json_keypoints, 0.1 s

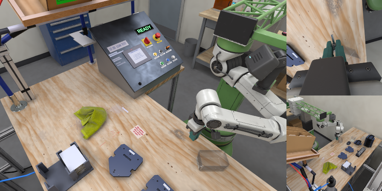R 654 91 1034, 0 -1 -100, -99 17 0, 11. Camera 1117 239 1701, -50 -52 -70, -73 69 1
{"arm": {"points": [653.9, 91.8, 1154.4, 669.5, 88.3, 1034.4, 639.0, 93.5, 1034.3]}}

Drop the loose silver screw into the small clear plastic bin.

{"arm": {"points": [650.4, 150.6, 1155.8, 663.5, 144.3, 1035.9, 638.3, 157.2, 1035.8]}}
